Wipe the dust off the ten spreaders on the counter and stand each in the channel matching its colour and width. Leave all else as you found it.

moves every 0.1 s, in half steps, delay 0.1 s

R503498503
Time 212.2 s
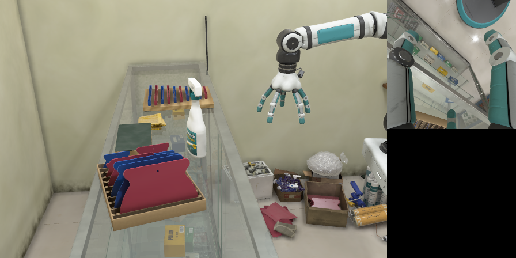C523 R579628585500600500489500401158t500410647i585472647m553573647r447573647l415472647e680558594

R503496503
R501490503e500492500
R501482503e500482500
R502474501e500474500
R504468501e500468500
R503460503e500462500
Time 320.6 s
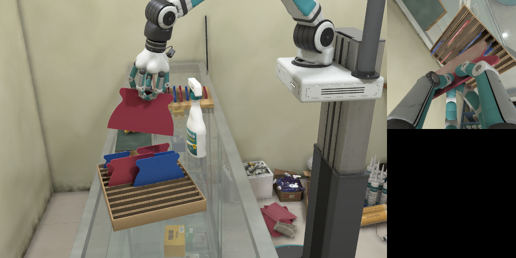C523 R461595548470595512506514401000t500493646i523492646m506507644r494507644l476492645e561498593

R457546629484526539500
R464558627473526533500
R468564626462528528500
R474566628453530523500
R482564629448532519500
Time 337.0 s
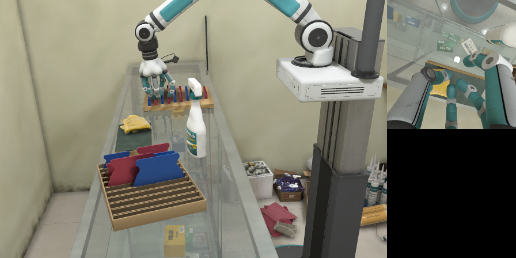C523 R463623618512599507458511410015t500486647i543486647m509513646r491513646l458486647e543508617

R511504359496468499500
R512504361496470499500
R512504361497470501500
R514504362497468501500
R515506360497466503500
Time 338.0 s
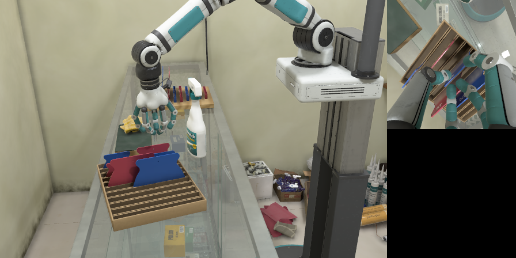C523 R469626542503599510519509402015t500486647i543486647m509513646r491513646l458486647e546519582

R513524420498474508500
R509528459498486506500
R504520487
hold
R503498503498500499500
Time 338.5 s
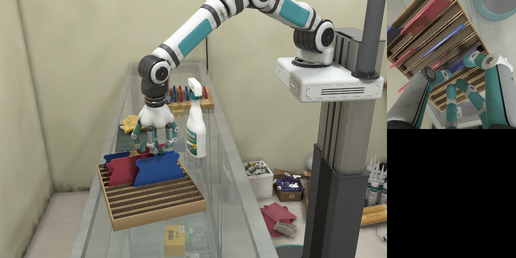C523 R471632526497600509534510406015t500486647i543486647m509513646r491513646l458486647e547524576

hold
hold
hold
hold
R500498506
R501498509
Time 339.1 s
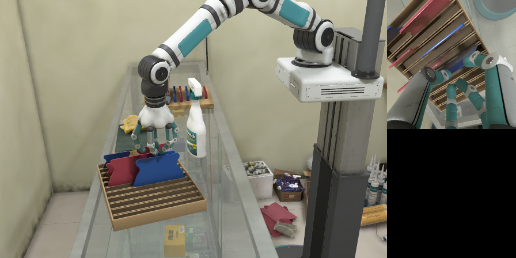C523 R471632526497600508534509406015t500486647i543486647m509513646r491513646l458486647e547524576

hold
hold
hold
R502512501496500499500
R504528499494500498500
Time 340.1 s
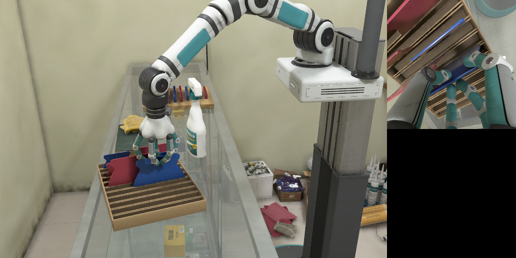C523 R472642525498600506534507406015t500486647i543486647m509513646r491513646l458486647e544529574

hold
hold
Rt500508499i492503501m497495500r504495500l508503501
Ri494502501m493489493r508490493l507502501
Ri493502501m493489493r508490493l507502501
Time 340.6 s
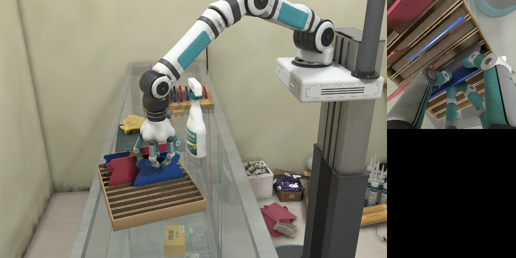C523 R472643525498600506534506406005t500491647i538488647m507509645r493509645l463488648e544529574

Rt500506498i492503499m492490492r508490492l509503499
Rt500508496i491503499m492491492r508491492l509503499
Rt500511494i492503499m491491492r508491492
Rt500512493i492503499l507503499
Rt500513492i492504499r509491492l507504498
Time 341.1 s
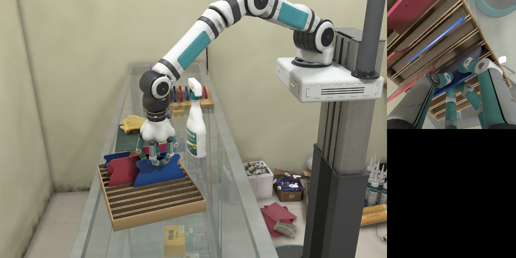C523 R472643525498600506534507406000t500492647i528490647m506506643r494506643l472490647e544529574

Rt500514491i491504498m491492492l507504498
R501498503498500499500t500515491i493504498l505504498
Rt500515491i497504498l502504498
Ri502504498l499504498
R503494503
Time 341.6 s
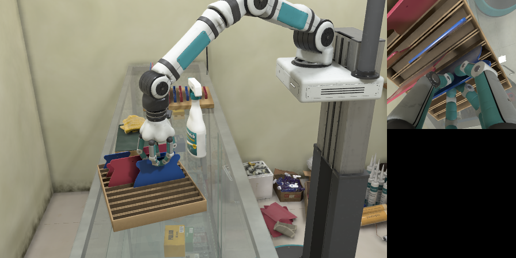C523 R472643525498600506534506406000t500493646i523492646m506507643r495507643l476492646e544529574

R502472507
R501448509
R499430508
R505420506501500503500
R515404507501504509500
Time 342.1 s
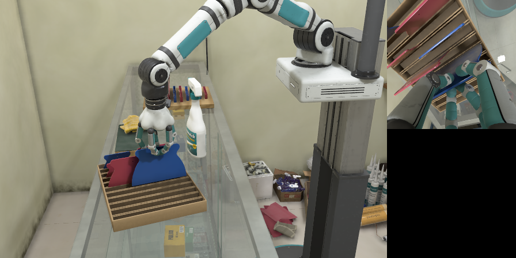C523 R472630526497600506534506406000t500493646i524492645m506507643r495507643l475492645e547522577

R525390508502508513500
R531380520504512520500
R533380536502516528500
R519392560497520537500
R501414582493524542500
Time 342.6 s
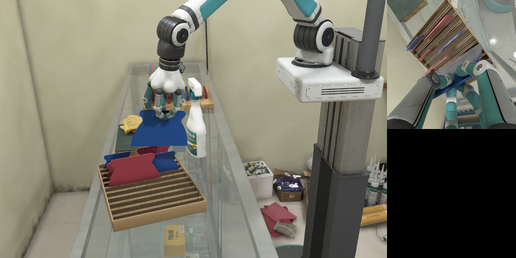C523 R477601533476597508520513403000t500493646i524492645m506507643r495507643l475492645e565498587

R471460600487524542500
R445504607480522538500
R433538605476518530500
R435552601473516525500
R440560603471518518500
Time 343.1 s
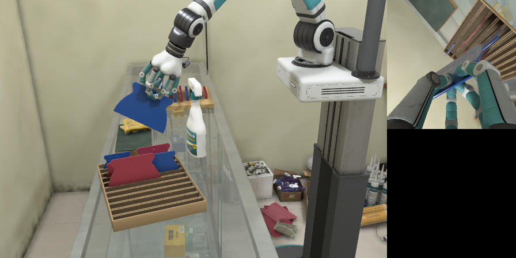C523 R463602559448585498499497400000t500493646i524492645m506507643r495507643l475492645e570490601

R447560607468520515500
R450554612467524513500
R453548617463530509500
R457544623460534506500
R465542630458536508500
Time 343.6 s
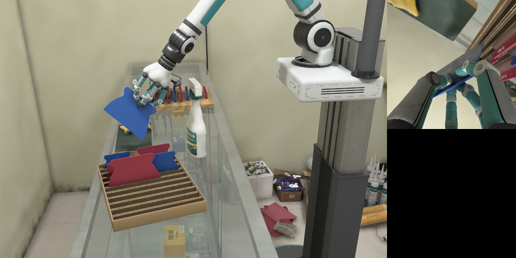C523 R449616588438577486477465409000t500493646i524492645m506507643r495507643l475492645e558495612

R483542633451536510500
R504546633444536512500
R520548630439532514500
R527548626436528516500
R531548621439526514500
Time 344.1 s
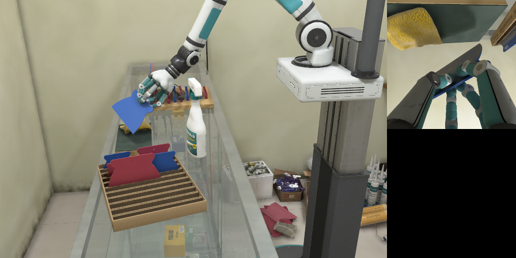C523 R450628622424559471461424449000t500493646i524492645m506507643r495507643l475492645e548503632

R530548610443524514500
R524536583457518511500
R519522554472512508500
R509508524486506504500
R505502506
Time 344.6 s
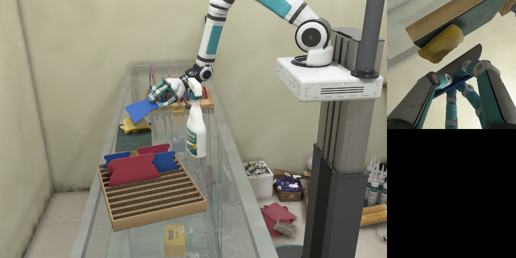C523 R455637641416541465462409484000t500493646i524492645m506507643r495507643l475492645e542516649

hold
hold
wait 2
R503498499
R501498496
hold
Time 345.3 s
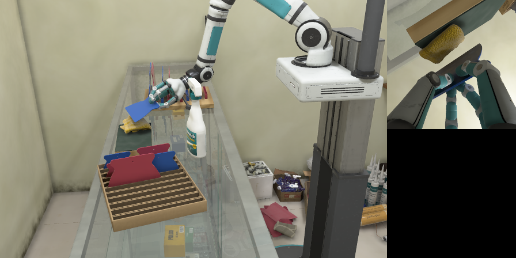C523 R455637641416541465462409484000t500493646i524492645m506507643r495507643l475492645e542516649

hold
hold
R503520503
R503544503499500502500
R501564503
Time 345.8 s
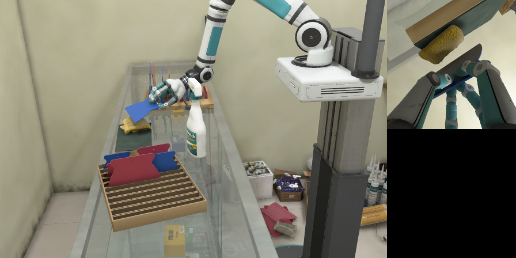C523 R455640641416541465462409484000t500493646i524492645m506507643r495507643l475492645e539520650

R502568501
R506558495500498500500
R509544490500494500500t500501499i504499502l497499502
R514524481499488497500t500501498i506499503l496499503
R522512469497482497500t500502497i507500503l495501503
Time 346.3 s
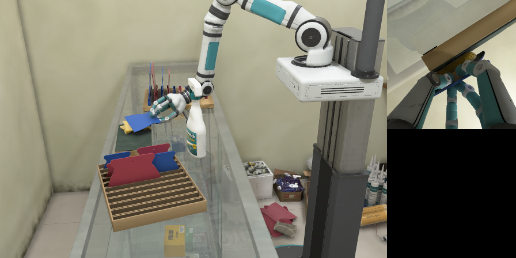C523 R455654640416539462464408484003t500492647i526489646m506508644r495508644l474489646e534532653

R537504457497472497500t500505496i507504502l494505502
R551502451495464494500t500508496i504508501l496509500
R548500461495468494500t500510496i499511499l499510499
R535498475497478495500
R511500493501494498500
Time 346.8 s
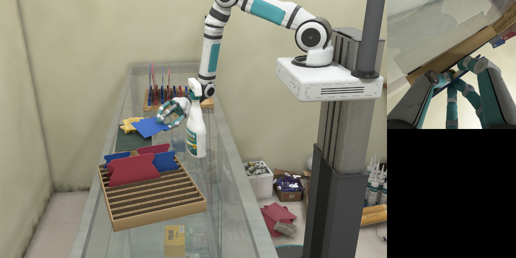C523 R465655629428539442467408479003t500492646i531488649m507508644r495509644l470494648e534532655

R486500510503508499500
R463500530503524499500t500501499i495504497l504495498
R451498549504538499500t500502498i495505497l507492497
R453500569506548502500t500504497i494507497l507492497
R461498582508552502500t500507496i494511496l506496497
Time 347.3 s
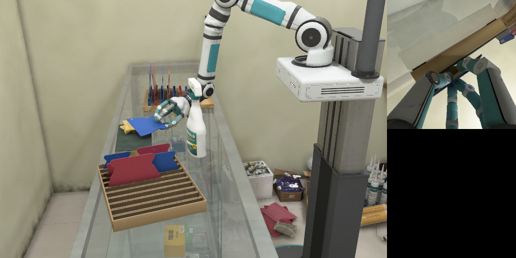C523 R457655637419540457464408483003t500491647i529488647m507507644r495508644l474487646e534532653

R481498586508550501500t500509495i493512495l503503499
R496498580509544499500t500511494i493512496l500510501
R508500561507534498500
R509500537504522499500
R505498506502504501500t500503499i506490504l495509501
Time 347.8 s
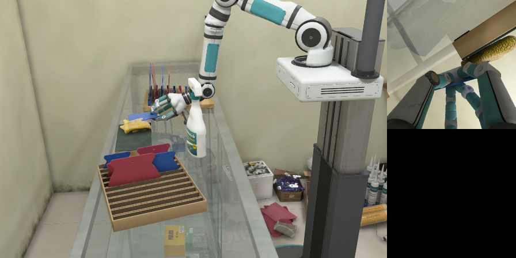C523 R454655657409540491461408492002t500493646i523497644m504509643r493506644l476486646e534531653

R496498478500490500500i510486504l493508500
R495500448497474497500t500505498i510486504l493508500
R498500426495462496500t500507496i503497501l493508500
R512498416494454498500t500510494i497505499l494509500
R525500414493452496500t500512492i495507498l497509500
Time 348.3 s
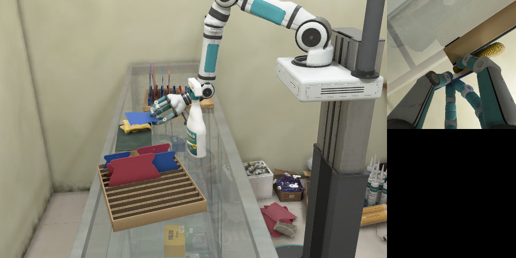C523 R453655646412540473462408487002t500490648i532484649m505507643r493507644l472487647e533532652

R535500423493454496500
R536500434495458496500t500505497i495509497l503505500
R530502451497468495500t500507496i493512496l505505500
R522500469497480495500t500509495i492513495l508505499
R509500492499494497500t500510494i491513495l508504498
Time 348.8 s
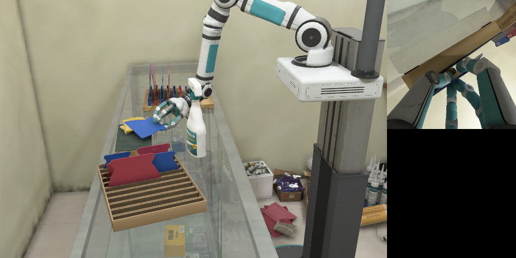C523 R461655628427540444466408479003t500491647i527488647m506507643r494508644l472492647e533532652

R493500515501508498500t500511494i491513495l507503497
R477500539503524499500t500512494l502501498
R467500559504534501500t500502499i502502501l494498500
R464500575506542502500i506502502l493497500
R468500582508548501500t500503497i508503503l492498501
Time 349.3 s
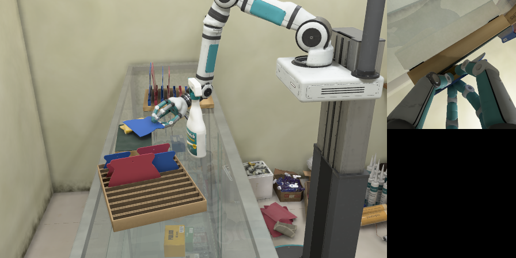C523 R456655636419539457465408483004t500492647i525489646m506509644r495509644l475490646e533532653

R474498582508546501500t500506496i508506502l491501501
R483500574508542501500t500508495i507508501l492505502
R488500559506532500500t500510494i502509499l496509501
R494500540504522499500
R499498523503512499500
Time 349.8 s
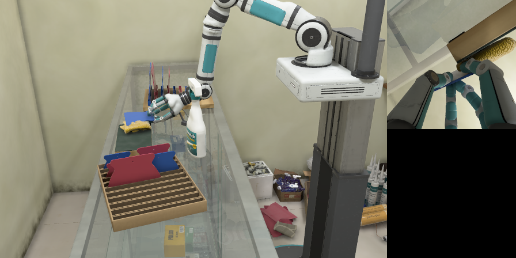C523 R450655654409540488461408490002t500492646i533495648m505508643r494507644l468487648e533532652

R503500509503506499500
Rt500503499i490493497l509507497
Rt500505499i487494496l510509496
Rt500507498i485495495l510512495
Rt500509497i493497498l510513495
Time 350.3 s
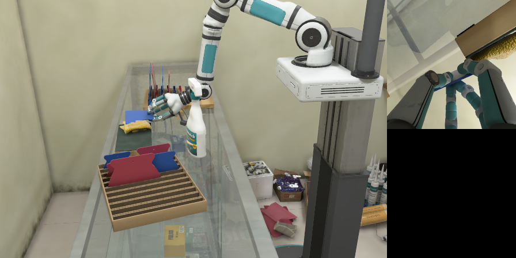C523 R450655656409540491461408492002t500491647i523490645m505508643r494507644l471488647e533532652

R500482500t500510495i503501501l510513495
R500456500t500510493i507502503l509513495
R500426506505502497500
R502404513508506494500
R507394532517512486500t500501498i504501501l495495502
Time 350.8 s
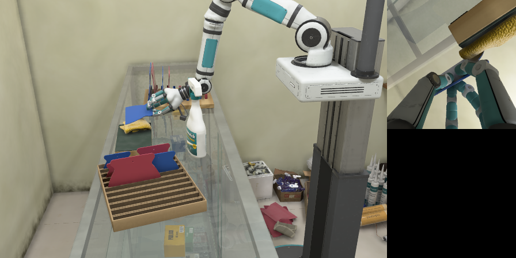C523 R449644657409541493460409490001t500493646i525490646m506507643r495508644l476495645e539520649

R513394552526520477500i506504501l492490504
R517394566529522469500t500503497i508506501l490487504
R524394570526518464500t500506497i507507501l492492503
R528394578522514463500t500509496i504505500l498500500
R532398586520512462500t500512495i499503499l504506498
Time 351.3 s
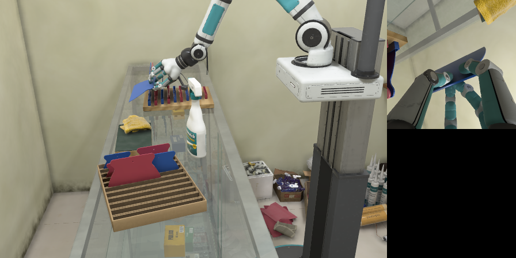C523 R454617673422561517437425480001t500490647i532494647m505505642r494504643l466482649e560495641

R537408589515510459500
R546420592510510455500
R555434599505510451500t500503498i494496499l505507498
R561448607499510451500t500505496i490494498l508510497
R562470610492508453500t500507495i487494498l508512497
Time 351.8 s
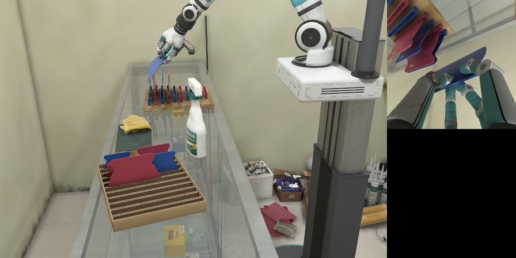C523 R466597697453583529412458480001t500491647i529490647m506506643r494505643l471489647e572489641

R559492613484506457500t500510493i489498497l509511496
R547518616479504462500t500512493i494504498l507508496
R530542612474502469500t500513493i503509500l506504497
R511564604476504476500
R496578591482504484500
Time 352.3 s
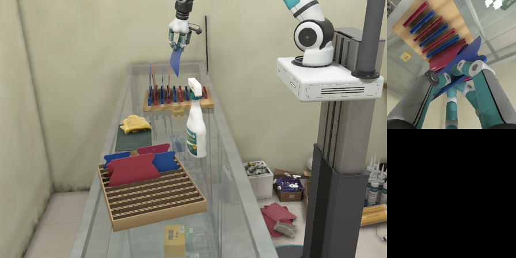C523 R478601725485598514402487488000t500492646i520489645m507506643r496507643l475495646e560504661

R489580576487504489500t500502499i512504502l496494501
R484576564491504495500t500503499i513506502l493491502
R484562550494504498500t500505498i513506502l493491501
R489544534497502501500t500508496i511505501l493496501
R494522519499500502500t500510495i505503501l496503500
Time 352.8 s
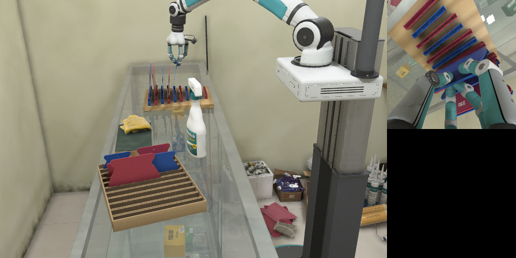C523 R475621743494600503400494492001t500491648i533493647m506506643r494505643l470485647e550528676

R498506506t500512494i497500500l502506500
hold
hold
hold
hold
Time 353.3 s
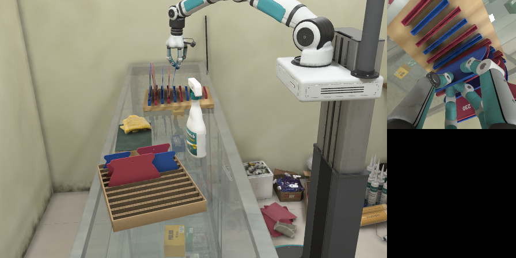C523 R474623745493600503401493492000t500492647i533492648m506506643r494505643l470488648e550530677

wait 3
R511506493504498501500
R517514486508494502500
R520518483507494504500
R519516485507494504500
R511520491
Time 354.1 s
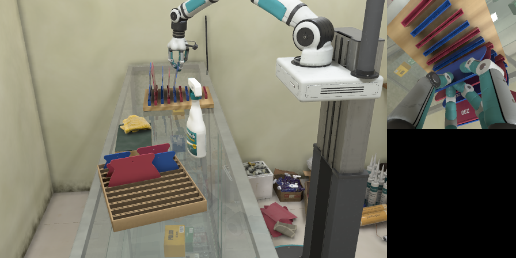C523 R477627743491599507401491489000t500492647i533492648m506506643r494505643l470488648e552523674

R501522496
R496524499
R495524496
R489520496500498500500
R480518496
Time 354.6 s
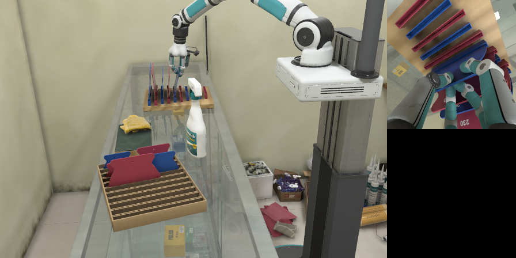C523 R476633742490599508401491487000t500492647i533492648m506506643r494505643l470488648e550527675

R482518496500498500500
R489516496500498500500
R497508497t500503497i497501499l505505498
Rt500505495i495500499l508507497
R503500499499500502500t500507493i494499499l510509496
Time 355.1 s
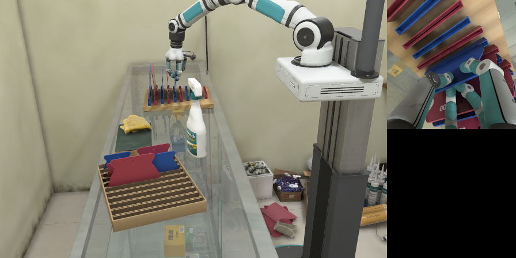C523 R472637742491599508401492485001t500491647i532492648m506506643r494505643l471489647e548532676

R503500499t500509493i494499499l510511495
Rt500510494i495499499l509512495
Rt500501496i506498499m504507504r496507504l493503499
Rt500496498i506499499m505510505r495511505l493502499
Rt500491500i507499499m505510505r495511505l493501499
